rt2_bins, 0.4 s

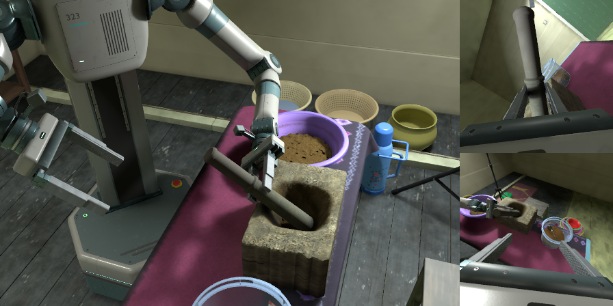R 680 -122 417, 32 66 -68, 90 -44 -1, 128. L 644 228 200, 85 -52 1, -35 -58 -73, 44. Camera 1399 -168 1036, -71 30 -64, 43 90 -5

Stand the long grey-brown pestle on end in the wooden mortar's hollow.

0 128 128 128 128 128 128 0 128 127 127 130 127 128 189
